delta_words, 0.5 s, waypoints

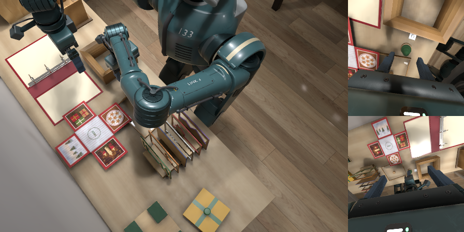R -297 674 492, 0 100 0, -62 0 79, 110. L -181 908 581, -1 100 0, 72 1 69, 60. Base. Camera 993, -1 91 41, 100 1 0

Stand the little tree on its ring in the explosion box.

R right 0 L down 70 tipright 1 B500500500
